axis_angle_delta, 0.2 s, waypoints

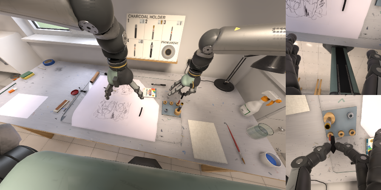R 535 -186 210, 0 0 -100, 9 100 0, 3, tips 0 -12 144, 23 84 143, 0 9 146, -23 78 145. L 391 126 322, 0 0 -100, 0 -100 0, 126, tips 0 76 145, 23 -74 147, 0 -74 147, -23 -74 147. Base. Camera 130 10 650, 63 8 -77, 13 -99 0

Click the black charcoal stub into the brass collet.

right position: -1.9 -1.0 -0.7; rotation: 0.00 0.01 1.00 9.5; gripper: 0.0; thumb: 0.0 1.9 -1.0; index: 0.0 0.5 -0.3; middle: 0.0 -3.0 -1.8; ring: 0.0 0.0 0.0
left position: 0.1 0.0 0.0
base: 0.0 0.0 0.0
